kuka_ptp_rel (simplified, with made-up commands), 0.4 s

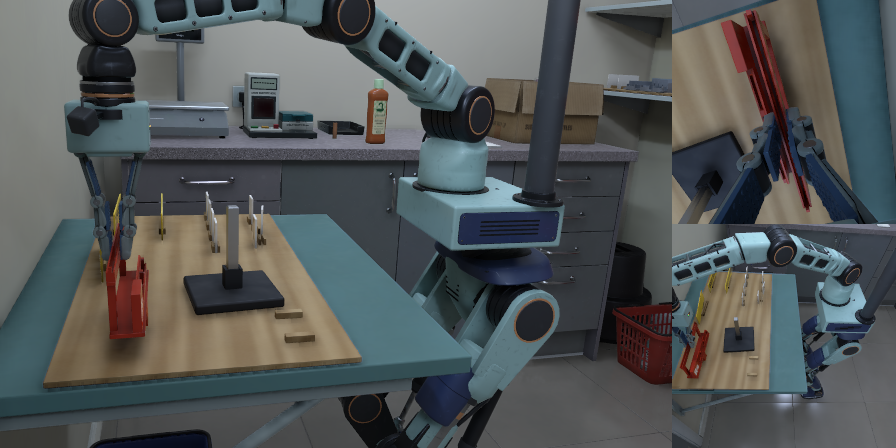R joints -28 58 -9 43 8 79 112, 641 281 134, -1 1 -100, 100 -1 -1, 9. Torso joints 336. Base. Camera 583 1109 380, -27 -93 -26, -96 27 5

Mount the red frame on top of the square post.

PTP_REL {A1 0.14, A2 -5.02, A3 -0.15, A4 0.12, A5 -0.42, A6 4.90, A7 -1.13}
GRIP(0.0)
